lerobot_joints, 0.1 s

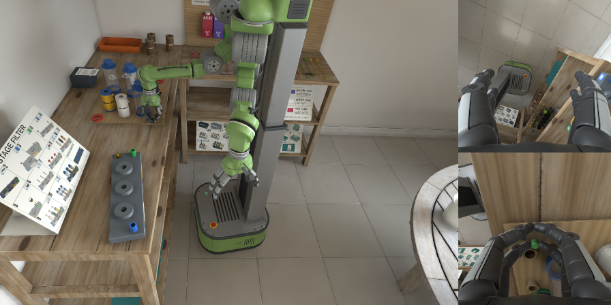R joints -4 -31 72 49 36 -108 49, 436 -164 26, 0 3 -100, 98 -17 0, 0, tips 18 -7 146, 18 6 146, -18 13 147, -18 -13 146. L joints 73 -43 96 64 111 159 -131, 180 511 222, 0 0 -100, 98 20 0, 126, tips 18 74 147, 18 -74 147, -18 -74 147, -18 74 147. Torso joints 840. Base. Camera 394 1113 965, -22 -70 -68, -97 22 8
{"right_j1.pos": -4.2, "right_j2.pos": -31.0, "right_j3.pos": 71.6, "right_j4.pos": 48.7, "right_j5.pos": 36.0, "right_j6.pos": -107.8, "right_j7.pos": 48.5, "right_grip.pos": 0, "right_thumb_x.pos": 18.4, "right_thumb_y.pos": -7.1, "right_thumb_z.pos": 145.6, "right_index_x.pos": 18.4, "right_index_y.pos": 6.2, "right_index_z.pos": 145.5, "right_middle_x.pos": -18.4, "right_middle_y.pos": 13.5, "right_middle_z.pos": 146.6, "right_ring_x.pos": -18.4, "right_ring_y.pos": -12.8, "right_ring_z.pos": 146.3, "left_j1.pos": 72.5, "left_j2.pos": -43.3, "left_j3.pos": 95.6, "left_j4.pos": 64.4, "left_j5.pos": 110.5, "left_j6.pos": 158.9, "left_j7.pos": -130.8, "left_grip.pos": 100, "left_thumb_x.pos": 18.4, "left_thumb_y.pos": 74.0, "left_thumb_z.pos": 146.6, "left_index_x.pos": 18.4, "left_index_y.pos": -74.1, "left_index_z.pos": 146.5, "left_middle_x.pos": -18.4, "left_middle_y.pos": -74.1, "left_middle_z.pos": 146.5, "left_ring_x.pos": -18.4, "left_ring_y.pos": 74.1, "left_ring_z.pos": 146.5, "t1.pos": 839.9, "forward.pos": 0.0, "left.pos": 0.0, "turn_left.pos": 0.0}

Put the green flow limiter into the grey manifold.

{"right_j1.pos": -4.2, "right_j2.pos": -31.0, "right_j3.pos": 71.6, "right_j4.pos": 48.7, "right_j5.pos": 36.0, "right_j6.pos": -107.8, "right_j7.pos": 48.5, "right_grip.pos": 0, "right_thumb_x.pos": 18.4, "right_thumb_y.pos": -5.5, "right_thumb_z.pos": 144.9, "right_index_x.pos": 18.4, "right_index_y.pos": 3.7, "right_index_z.pos": 144.3, "right_middle_x.pos": -18.4, "right_middle_y.pos": 7.7, "right_middle_z.pos": 144.9, "right_ring_x.pos": -18.4, "right_ring_y.pos": -7.5, "right_ring_z.pos": 144.5, "left_j1.pos": 72.5, "left_j2.pos": -43.3, "left_j3.pos": 95.6, "left_j4.pos": 64.4, "left_j5.pos": 110.5, "left_j6.pos": 158.9, "left_j7.pos": -130.8, "left_grip.pos": 100, "left_thumb_x.pos": 18.4, "left_thumb_y.pos": 74.0, "left_thumb_z.pos": 146.6, "left_index_x.pos": 18.4, "left_index_y.pos": -74.1, "left_index_z.pos": 146.5, "left_middle_x.pos": -18.4, "left_middle_y.pos": -74.1, "left_middle_z.pos": 146.5, "left_ring_x.pos": -18.4, "left_ring_y.pos": 74.1, "left_ring_z.pos": 146.5, "t1.pos": 839.9, "forward.pos": -0.1, "left.pos": -0.1, "turn_left.pos": 0.0}
